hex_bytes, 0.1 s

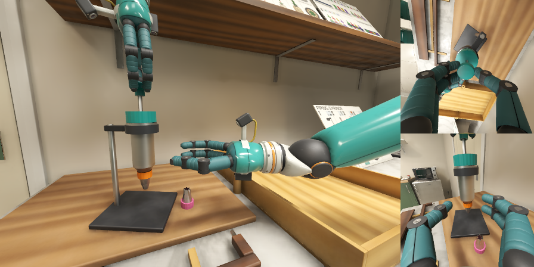R -32 83 276, -99 1 11, 11 0 99, 54, tips 0 -36 146, 12 35 146, -12 35 146. L -119 -56 287, 3 100 -1, -45 3 89, 22, tips 0 19 145, 12 -21 146, -12 -20 146. Base. Head -10 8. Camera 226, 0 14 99, 100 0 0

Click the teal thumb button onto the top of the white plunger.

80080080080080080091D8008008008008008008008008008007FF813800800800F01800800800800800800800800800800800800800800
